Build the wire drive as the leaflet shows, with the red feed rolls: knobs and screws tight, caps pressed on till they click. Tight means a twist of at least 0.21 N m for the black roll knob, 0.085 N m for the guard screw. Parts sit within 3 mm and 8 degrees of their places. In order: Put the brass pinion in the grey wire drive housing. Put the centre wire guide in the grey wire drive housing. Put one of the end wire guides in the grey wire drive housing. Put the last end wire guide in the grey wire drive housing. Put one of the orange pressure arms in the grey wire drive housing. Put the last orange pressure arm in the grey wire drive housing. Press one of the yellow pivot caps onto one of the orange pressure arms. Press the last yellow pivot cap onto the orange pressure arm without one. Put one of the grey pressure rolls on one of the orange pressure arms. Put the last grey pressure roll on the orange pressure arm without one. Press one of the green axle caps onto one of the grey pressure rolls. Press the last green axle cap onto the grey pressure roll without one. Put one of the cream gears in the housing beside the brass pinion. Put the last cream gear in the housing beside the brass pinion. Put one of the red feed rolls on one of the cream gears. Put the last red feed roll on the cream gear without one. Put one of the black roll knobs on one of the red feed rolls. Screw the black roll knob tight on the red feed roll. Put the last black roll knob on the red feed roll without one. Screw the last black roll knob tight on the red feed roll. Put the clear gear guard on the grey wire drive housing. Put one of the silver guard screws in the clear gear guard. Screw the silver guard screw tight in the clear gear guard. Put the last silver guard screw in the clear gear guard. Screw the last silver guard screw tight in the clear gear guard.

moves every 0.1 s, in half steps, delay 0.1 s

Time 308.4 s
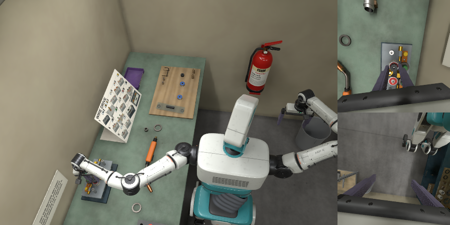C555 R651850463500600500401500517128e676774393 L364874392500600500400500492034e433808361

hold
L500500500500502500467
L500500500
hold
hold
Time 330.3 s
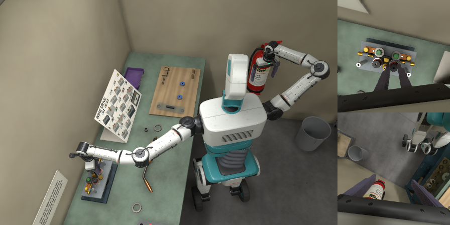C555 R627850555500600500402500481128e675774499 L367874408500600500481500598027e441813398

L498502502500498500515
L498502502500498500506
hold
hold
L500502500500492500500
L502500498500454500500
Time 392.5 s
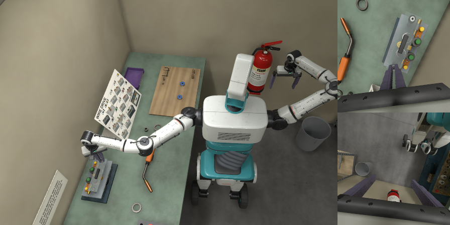C555 R654850535500600500400500507128e685774467 L372869421500600500400500497009e445810412

L500500504503610501500
L500500504501610502500
L500500504500610500500e502500499
L500502504502610499500
L500502504502610499500
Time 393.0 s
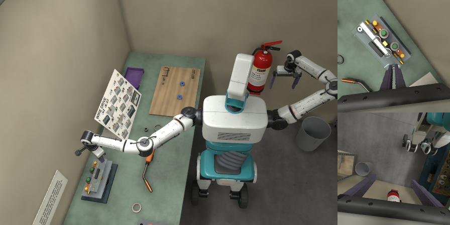C555 R654850535500600500400500507128e685774467 L371869421500600500449500586009e445811412

L501502504500584500500
L501500504500540500500
L501500504502510499500
hold
hold
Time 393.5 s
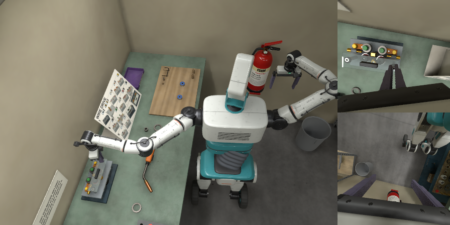C555 R654850535500600500400500507128e685774467 L371869421500600500486500599009e446811412

L501500504502498499514
L501500504502498499509
hold
hold
hold
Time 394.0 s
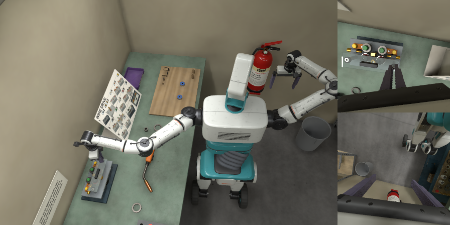C555 R654850535500600500400500507128e685774467 L371869422500600500485500599018e446812412

L500500500500500500500
L500502500500474500500
L500500500500430500500e500494500
L500500500500400500500
L499500498500390500500
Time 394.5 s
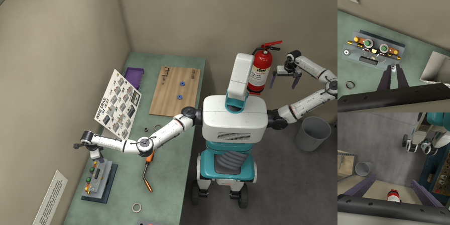C555 R654850535500600500400500507128e685774467 L371869422500600500452500588018e446811412

L499500498500390500500
L500500500500390500500e501490502
L501500502499390498500
L502498499500390500500
L500500500500392500500
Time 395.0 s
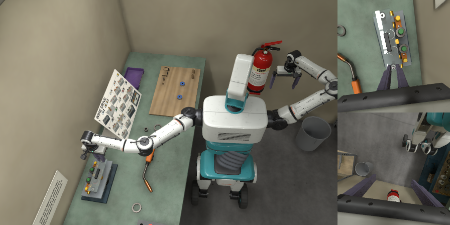C555 R654850535500600500400500507128e685775467 L372869422500600500400500500018e446810412

L500500500502392499500
L500500500502390499500
L500500500500390500500
L500500500500390500500
L500500500500390500500
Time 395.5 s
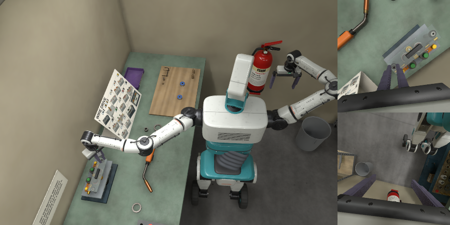C555 R654850535500600500400500507128e685775467 L371870422500600500451500413018e446809412

L500500500499390498500e500488504
L500500500499390498500
L500500500500392500500
L500500500501392502500
L500500500500390500500
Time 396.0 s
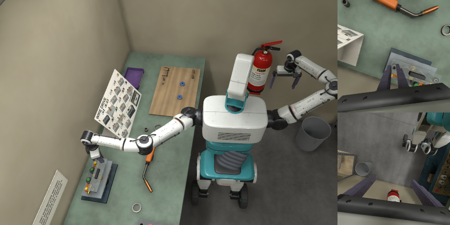C555 R654850535500600500400500507128e685774467 L371870422500600500560500420018e446808412

L500500500502390499500
L500500500502390499500
L500500500500390500500
L500500500500390500500e502490499
L500500500500392500500
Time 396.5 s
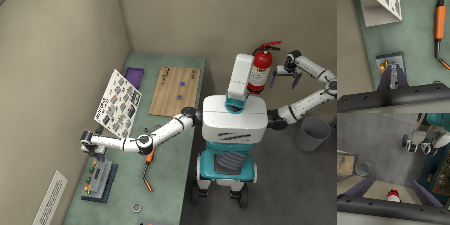C555 R654850535500600500400500507128e685774467 L371870422500600500600500504018e446806412

L500500500500392500500
L500500500500390500500
L500500500500416500500
L500500500500460500500
hold
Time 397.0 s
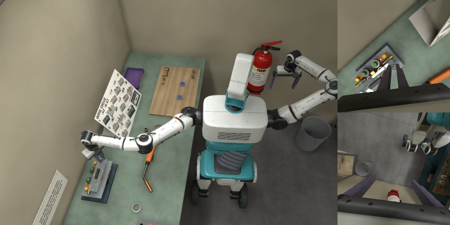C555 R654850535500600500400500507128e685774467 L371870422500600500559500581018e446805413

hold
L500500500500502500482
hold
hold
hold
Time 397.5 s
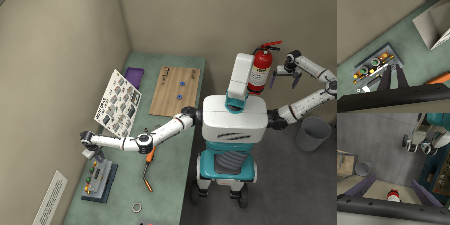C555 R654850535500600500400500507128e685774467 L371870421500600500558500581009e446805413

hold
hold
L501500502500508500500e503494501
L501500502500546500500e503494501
L501500502500588500500
L501500502500608500500
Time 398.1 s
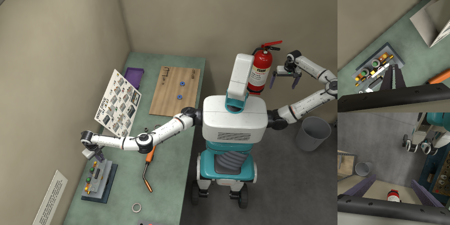C555 R654850535500600500400500507128e685774467 L371870421500600500576500565009e446805413

L500500500500610500500
L500500500500608500500
L500500500500610500500
L500500500500610500500
L498500501500610500500
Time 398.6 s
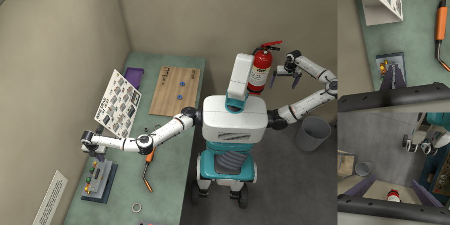C555 R654850535500600500400500507128e685774467 L372870422500600500594500465009e446807412

L498500501500610500500
L498500501500608500500
L496500501500608500500e499500503
L496500501500610500500
L496500501501610502500
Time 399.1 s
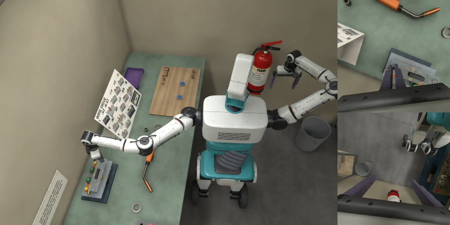C555 R654850535500600500400500507128e685774467 L372870421501600500515500401009e446809412

L497500503501610502500
L497500503501610502500
L497502503501610502500
L497502503501610502500
L498502505500610500500e499496503
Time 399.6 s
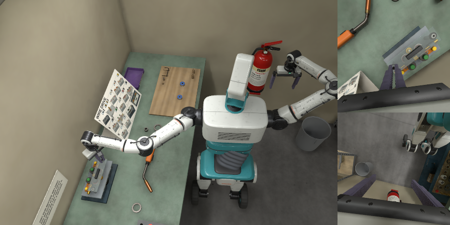C555 R654850535500600500400500507128e685774467 L372870421500600500421500438009e446810411

L498502505500610500500
L498502505502610499500
L498502505502610499500
L500502504503610501500
L500502506503610501500
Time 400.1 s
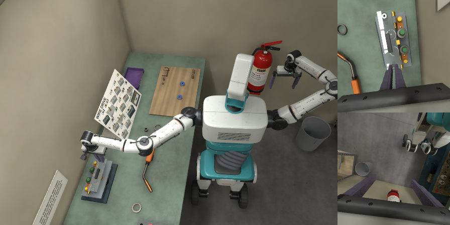C555 R654850535500600500400500507128e685774467 L371870421500600500408500539009e446811412

L500502506500610500500
L501502504500610500500
L501502504502602499500
L501502504502564499500
hold
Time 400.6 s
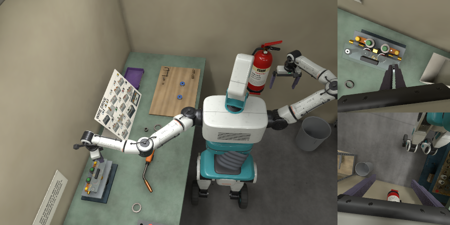C555 R654850535500600500400500507128e685774467 L371870421500600500481500598009e446812412

hold
hold
L501502504499500498514
L501502504499500498509
hold
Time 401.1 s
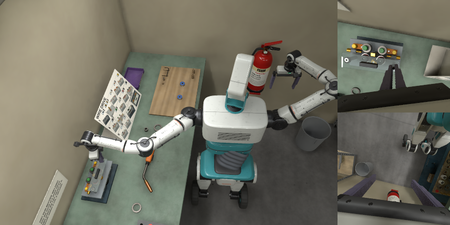C555 R654850535500600500400500507128e685774467 L371870421500600499486501599009e445812412

hold
L500500500502474499500e502494499
L500498500502428499500
L500500500500398500500
L500502500500392500500
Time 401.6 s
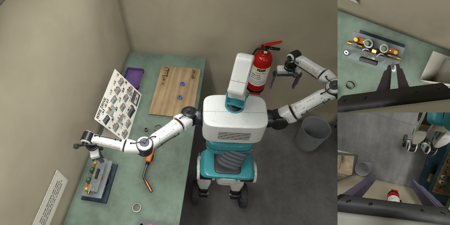C555 R654850535500600500400500507128e685774467 L371870422500600501451500587018e445811412

L501500497500392500500
L502498499500390500500e500490500
L500500500499390498500
L500500500499390498500
L500500500500390500500
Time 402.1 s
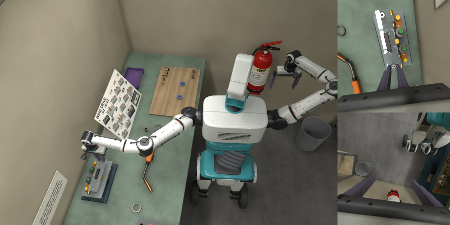C555 R654850535500600500400500507128e685774467 L372870422500600500400500500018e445810412

L500500500500390500500
L500500500500390500500
L500500500500392500500
L500500500500392500500e500492500
L500500500500390500500
